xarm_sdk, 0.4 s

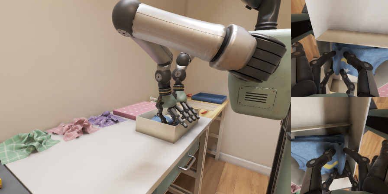R 372 -45 79, -12 15 -98, -99 0 12, 18, tips 0 -19 145, 23 102 129, 0 17 147, -23 97 134. L 377 53 80, -13 -16 -98, 99 -3 -12, 18, tips 0 19 145, 23 -96 135, 0 -17 147, -23 -102 130. Base. Camera 64 754 352, 54 -82 -19, -83 -55 5
right.set_servo_cartesian([371.9, -45.4, 78.7, 173.0, 8.3, -91.2])
right.set_gripper_position(123)
right.move_thumb(0.0, -18.9, 144.9)
right.move_index(23.0, 102.2, 129.1)
right.move_middle(0.0, 17.0, 146.8)
right.move_ring(-23.0, 97.3, 133.8)
left.set_servo_cartesian([377.0, 52.5, 80.2, -172.9, 9.6, 89.4])
left.set_gripper_position(120)
left.move_thumb(0.0, 18.9, 144.7)
left.move_index(23.0, -96.1, 134.8)
left.move_middle(0.0, -16.6, 146.7)
left.move_ring(-23.0, -101.7, 129.9)
base.move(0.0, 0.0, 0.0)

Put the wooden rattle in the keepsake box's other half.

right.set_servo_cartesian([372.9, -45.3, 79.1, 173.3, 8.7, -91.1])
right.set_gripper_position(116)
right.move_thumb(0.0, -18.8, 144.8)
right.move_index(23.0, 102.7, 128.7)
right.move_middle(0.0, 17.4, 147.1)
right.move_ring(-23.0, 102.1, 129.3)
left.set_servo_cartesian([379.2, 52.4, 79.8, -172.9, 9.6, 89.4])
left.set_gripper_position(119)
left.move_thumb(0.0, 18.9, 144.8)
left.move_index(23.0, -102.1, 129.2)
left.move_middle(0.0, -16.3, 146.8)
left.move_ring(-23.0, -102.5, 129.3)
